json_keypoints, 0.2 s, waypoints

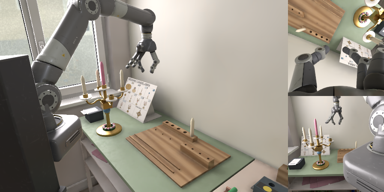R 633 -288 1178, 0 3 -100, 36 93 3, 39, tips 0 -32 176, 30 122 159, 0 30 178, -30 118 163. Base. Camera -496 -482 1405, 93 18 -33, 18 -98 -5
{"arm": {"points": [632.8, -291.8, 1297.7, 622.6, -315.8, 1176.9, 643.9, -260.9, 1178.6], "thumb": [0.0, -32.0, 175.7], "index": [30.3, 122.4, 159.0], "middle": [0.0, 30.3, 177.7], "ring": [-30.3, 118.1, 162.7]}, "base": [0.0, 0.0, 0.000]}

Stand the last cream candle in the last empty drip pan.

{"arm": {"points": [617.4, -333.9, 1267.6, 606.1, -358.5, 1147.0, 628.8, -304.2, 1148.2], "thumb": [0.0, -31.7, 175.2], "index": [30.3, 125.6, 155.9], "middle": [0.0, 30.2, 177.7], "ring": [-30.3, 125.1, 156.7]}}
